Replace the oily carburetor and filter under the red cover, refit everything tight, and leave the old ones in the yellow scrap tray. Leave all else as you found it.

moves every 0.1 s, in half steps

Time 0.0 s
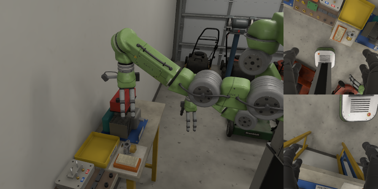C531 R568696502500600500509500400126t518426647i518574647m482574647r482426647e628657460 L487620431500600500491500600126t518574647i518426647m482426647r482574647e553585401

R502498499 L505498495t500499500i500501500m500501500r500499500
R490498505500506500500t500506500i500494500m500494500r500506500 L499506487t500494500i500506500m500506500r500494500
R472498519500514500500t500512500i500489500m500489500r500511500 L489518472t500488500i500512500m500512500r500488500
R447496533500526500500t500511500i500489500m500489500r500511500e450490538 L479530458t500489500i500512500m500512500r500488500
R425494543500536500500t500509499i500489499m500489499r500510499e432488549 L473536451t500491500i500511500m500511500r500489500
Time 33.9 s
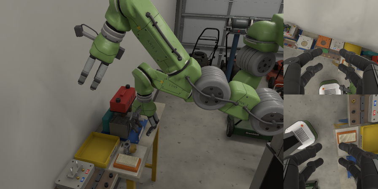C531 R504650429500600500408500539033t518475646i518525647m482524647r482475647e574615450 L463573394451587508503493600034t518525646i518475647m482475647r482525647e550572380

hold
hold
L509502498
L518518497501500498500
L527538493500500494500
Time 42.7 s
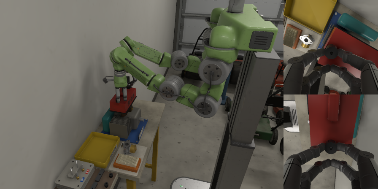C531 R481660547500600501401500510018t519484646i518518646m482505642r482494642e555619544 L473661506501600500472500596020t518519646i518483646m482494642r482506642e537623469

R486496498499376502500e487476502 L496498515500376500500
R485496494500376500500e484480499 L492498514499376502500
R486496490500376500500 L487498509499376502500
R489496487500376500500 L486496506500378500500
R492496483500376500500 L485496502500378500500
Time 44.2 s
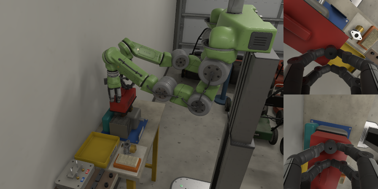C531 R480660539500600500600500505018t519483646i518517646m482505642r482494642e556616541 L464661503500600500542500409019t518517646i518482646m482494642r482506642e530624470

R523496500500378500500e508510502 L518496482500378500500i499524490e513482489
R522496504500378500500 L521498485502378501500
R521496508500378500500 L522498490502378501500
R518498511500376500500e501518504 L525498493501378498500i499524490e514490494
R515498515502376499500e495526505 L524498496501378498500i499524489e514484496
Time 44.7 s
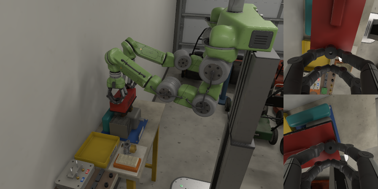C531 R484660542500600500542500591018t519483646i518517646m482505642r482494642e559617542 L468660500500600500600500495019t518517646i518482646m482494642r482506642e534624468

R510496515502378501500e498506506 L525498501500378500500i499524489
R508496515500386500500t500512495i500482492m500492496r500508496e498494506 L524496505500384500500t500489495i499518492m500508496r500492496e501510502
R505496510500426500500t500504499i500493498m500497499r500503499e496496505 L515498504500426500500t500496499i500507498m500503499r500497499e499512504
R505498504500468500500t500499500i500501500m500501500r500499500e496498501 L510498501500470500500t500501500i500499500m500499500r500501500
Rt500498500m500501500r500499500 Lt500501500i500499500m500499500r500501500
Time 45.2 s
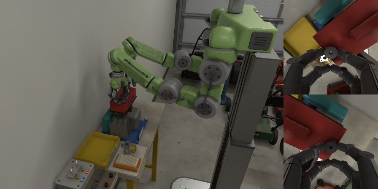C531 R485660544500600500476500597022t519482646i518520647m482507642r482493642e560618543 L471660501500600500581500558023t518519646i518480646m482493642r482507642e536625467

Rt500498500i500501500m500502500r500498500 L504498499t500502500i500499500m500498500r500502500
Rt500497500i500501499m500502500r500498500 Lt500502500i500499500m500498500r500502500
Ri500502499m500503500r500497500 Li500499500m500498500r500502500
Ri500502499 Li500499500m500498500r500502500
hold
Ri500500501m500507502r500493502 Lt500499500
R502500501m500509503r500491503 Lt500501500m500493502r500507502
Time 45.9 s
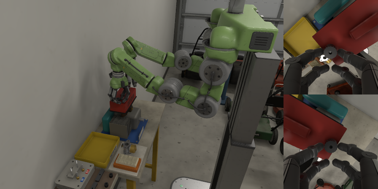C531 R485660544500600500477500597028t519479646i518522646m482511643r482488643e560618543 L472660501500600500582500558027t518521646i518478647m482490642r482510642e536625468

Rt499499500m500509503r500491503 Lm500491503r500509503
Rm500507502r500494502 Lm500490503r500510503
Rr500496501 Lm500493502r500507502
hold
R502494494500526500500r500498501 L499496498500526500500m500498501r500502501
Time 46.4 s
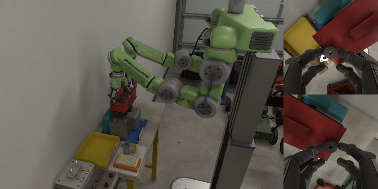C531 R485660544500600500477500597028t518478646i518522647m482521646r482479646e560618543 L472660501500600500582500558028t518522646i518478647m482479646r482521646e536625468

R501490488500574500500m500501501 L491490495500572500500
R498486485500608500500 L485484496502608501500
R495486482500622500500 L482484497502622501500
R492488483500622500500e479506494 L483488501500622500500
R490492485500622500500e483496495 L484494504500622500500e491480504
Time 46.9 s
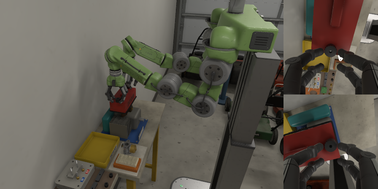C531 R484658541500600500551500586028t518478646i518522647m482522647r482477647e556620542 L468658500500600500599500485028t518522646i518478647m482478646r482522646e534618468

R489496488500622500500 L487496509500622500500e488476507
R488500492500622500500 L490500512500622500500e488482507
R487498496500624500500 L491496516501622502500e489484509
R485500500500622500500e484506499 L495498517502622501500e489496509
R484496504499622502500e489494501 L499496516500624500500e490496512
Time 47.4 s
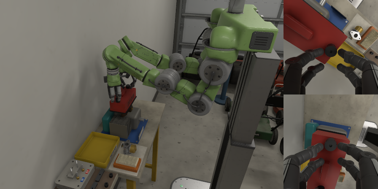C531 R479657539500600500599500483028t518478646i518522647m482522647r482477647e552622541 L464657504500600500521500402028t518522646i518478647m482478646r482522646e531614470

R485498508500622500500 L506498516500622500500e495494511
R488498511500624500500e482500503 L510498517499622502500e500496508
R492498514500624500500e489498503 L512498516499622502500e502502509
R495498517502622501500e493494504 L515498515500624500500e502502507
R499498516500622500500e493496504 L518500511500622500500e505502504
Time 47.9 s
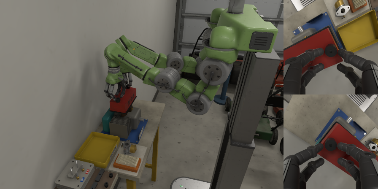C531 R476657542500600500530500405028t518478646i518522647m482522647r482477647e549621542 L466657508500600500423500436028t518522646i518478647m482478646r482522646e532614472

R501498517499622502500e496496505 L521498506500622500500e508506502
R505498518499622502500e498496506 L522500502500622500500e509508498
R512500518500622500500e500496506 L521498498500622500500e509506496
R515498515500622500500e503498505 L521498493500622500500e510506495
R518502511500622500500e503502503 L519502491500622500500e510508493
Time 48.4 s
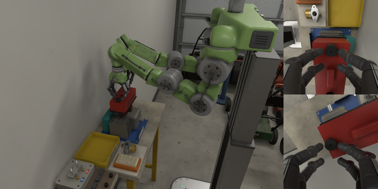C531 R476657546500600500438500422028t518478646i518522647m482522647r482477647e550620544 L470657509500600500404500528028t518522646i518478647m482478646r482522646e535615471

R519504507500624500500e503502503 L516504488500624500500e509512492
R520506504500624500500e504500501 L513508485500622500500e507516491
R521508500500622500500e521498500 L509508482500622500500e505512491
R522508496501622502500t500505500i500494500m500494500r500505500e523498498 L507508481500624500500t500496500i500505500m500505500r500495500e505514491
R521508493501622502500e516512496 L504508480500624500500e502506492
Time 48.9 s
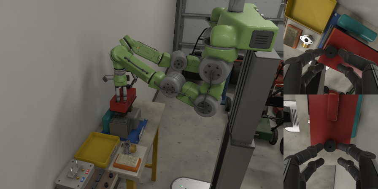C531 R481659548500600500402500520028t518478646i518522647m482522647r482478647e555620544 L473659505500600500482500598028t518522646i518478647m482478646r482522646e538618468

R517508492500596500500t500505500i500494500m500494500r500505500 L502508484500596500500i500505500m500505500r500495500e500502494
R507502496500550500500t500499500i500499499m500495500r500505500 L500502492500550500500t500501500i500499500m500505500r500495500e499498498
R500500500500490500500t500503499i500493497m500495498r500505498 L502500501500488500500t500497499i500506498m500505498r500495498
R492500506500430500500t500510496i500484493m500487494r500513494 L503500511500428500500t500490497i500516494m500513495r500487495
R488500507500392500500t500517494i500476490m500480490r500520491 L503500518500392500500t500483493i500525489m500520490r500480490
